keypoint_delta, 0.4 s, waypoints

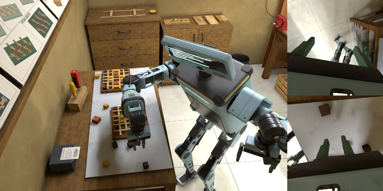R -52 968 777, 1 100 1, -96 1 -26, 35. L 410 808 555, 0 100 0, -90 0 44, 110. Base. Camera 1057, -2 63 78, 100 3 0

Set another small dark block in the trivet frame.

R531511434498501501499500497 L500500500500499500500500500 B500500500
